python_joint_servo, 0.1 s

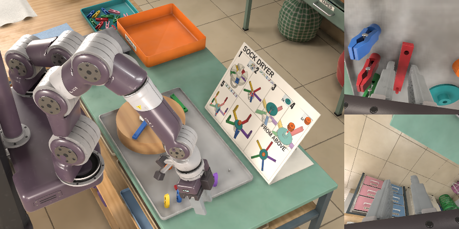R joints 46 -7 36 115 -1 19 6, 297 -435 1151, 20 -21 -96, 78 63 2, 33. L joints -50 67 21 62 -25 23 70, 412 -175 881, 22 0 -98, 4 100 1, 26. Torso joints 862. Base. Camera -159 -1072 2247, 35 62 -71, 87 -49 1
right.servo_j([0.801, -0.124, 0.637, 2.001, -0.009, 0.338, 0.105])
right.gripper.move(0.033)
left.servo_j([-0.876, 1.169, 0.375, 1.075, -0.436, 0.408, 1.224])
left.gripper.move(0.026)
torso.move(0.862)
base.move(0.000, 0.000, 0.000)

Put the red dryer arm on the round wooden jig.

left.servo_j([-0.876, 1.169, 0.375, 1.075, -0.435, 0.409, 1.223])
left.gripper.move(0.000)
